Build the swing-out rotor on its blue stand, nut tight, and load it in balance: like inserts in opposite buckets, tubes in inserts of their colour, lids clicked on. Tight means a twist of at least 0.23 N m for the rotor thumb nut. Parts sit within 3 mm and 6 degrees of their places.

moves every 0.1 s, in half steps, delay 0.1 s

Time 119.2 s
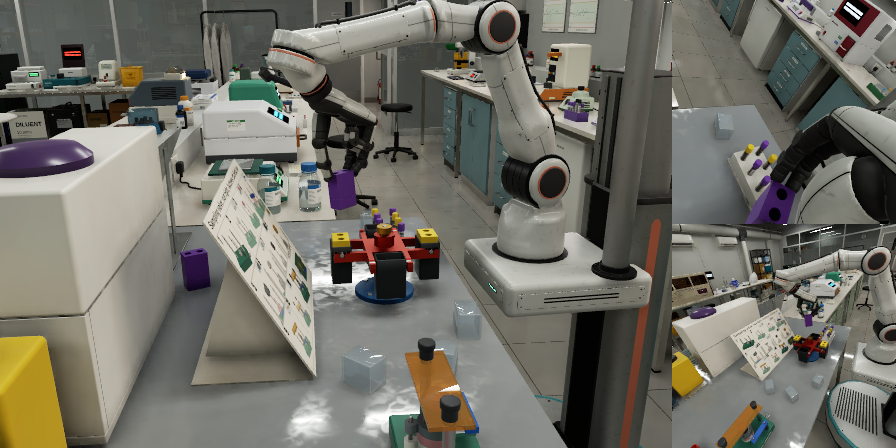C519 R502578569498600510577495563044t521533676i533598678m509597678r486561579l469559572e578507572

R541508473501538502500
R541508473501538502500
R543508473501538502500
R541508473501538502500
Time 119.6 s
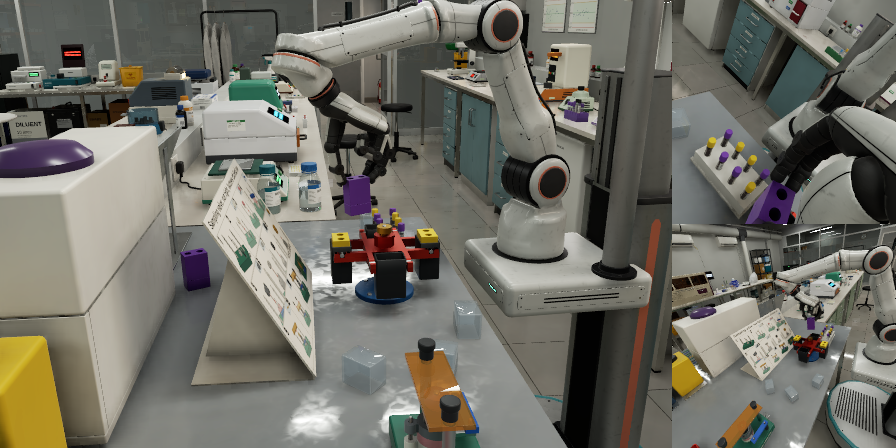C519 R510580563498599513592497539044t521533676i533598678m509597678r486561579l469559572e579507572

R539506474501536504500
R534506477499530504500
R528504484500524502500t500518496
R517502490500516500500
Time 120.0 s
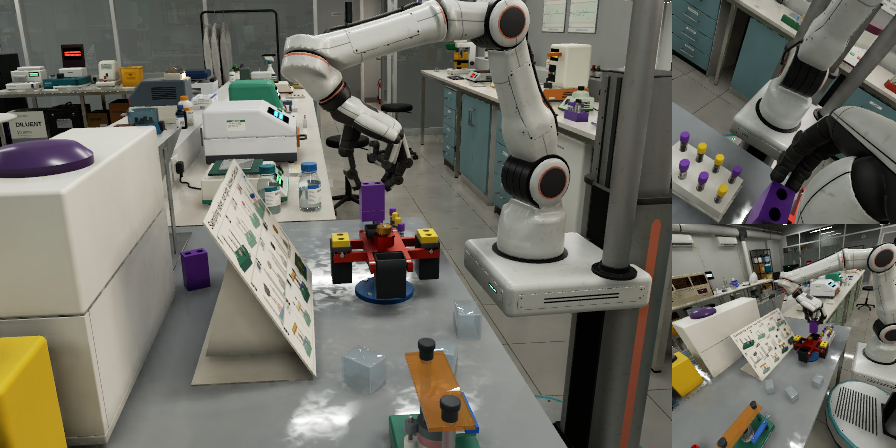C519 R518582558498599515599500514044t521533676i533598678m509597678r486561579l469559572e583505573

R507500498498506500500
hold
hold
hold
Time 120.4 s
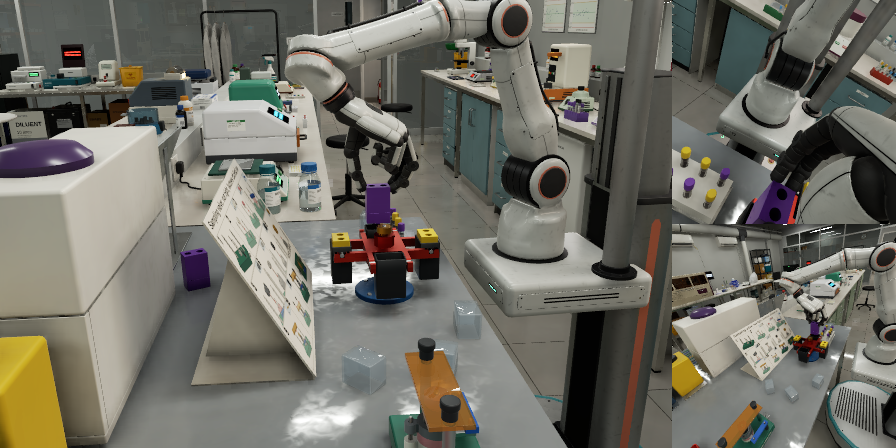C519 R520583556499599515600500507044t521533676i533598678m509597678r486561579l469559572e584505574

R501506502500498500500
R503516503500496500500
R503518503500496500500
R503514503
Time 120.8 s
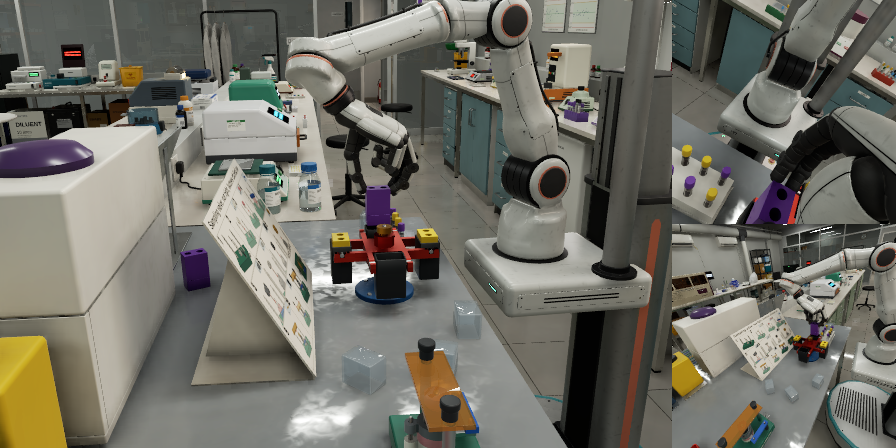C519 R520585556499599515600500508044t521533676i533598678m509597678r486561579l469559572e584505574

R501510502
R501510502
R502506500
hold
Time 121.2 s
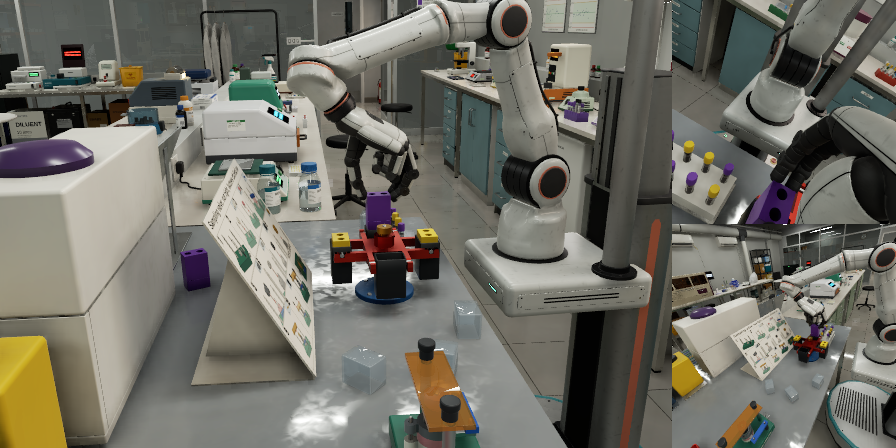C519 R520588556499599515600500509044t521533676i533598678m509597678r486561579l469559572e583505574

hold
hold
hold
R501518502
R501538502
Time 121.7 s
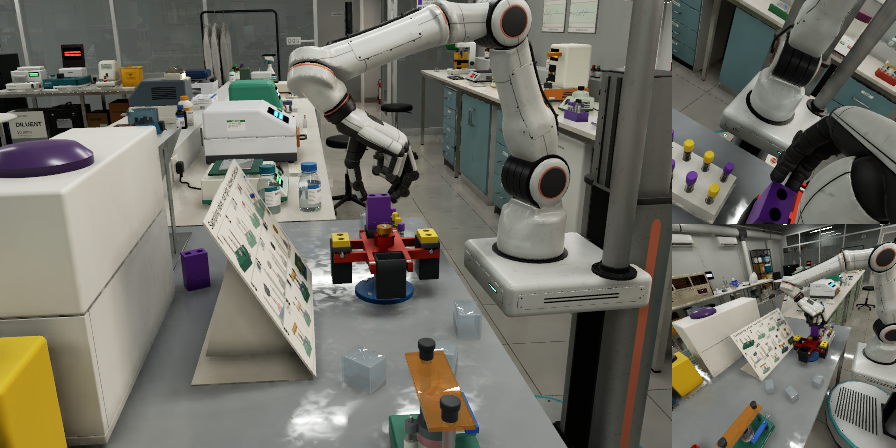C519 R520588556499599515600500509044t521533676i533598678m509597678r486561579l469559572e583505574

R502552500
R502552500
R501540502
R501524502
